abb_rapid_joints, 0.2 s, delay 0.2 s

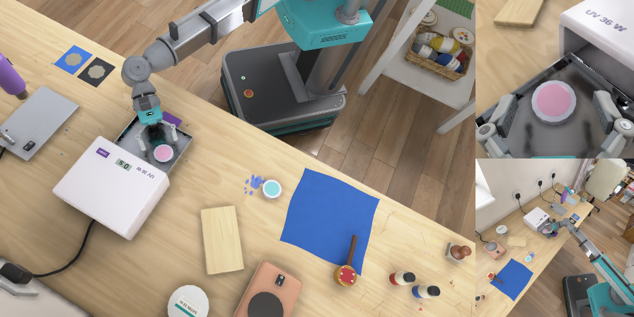R joints -29 133 111 63 -69 100, 664 528 56, -9 90 -42, 99 10 0, 70. Torso joints 439. Camera 643 918 827, -19 -36 -91, -96 28 9
MoveAbsJ [-29.1,132.9,111.4,63.0,-69.1,100.5], vmax, fine, tool0;
g_MoveTo 69.8;
Set_torso [438.5];

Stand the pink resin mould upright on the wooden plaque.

MoveAbsJ [-30.3,134.8,113.4,57.8,-69.0,102.8], vmax, fine, tool0;
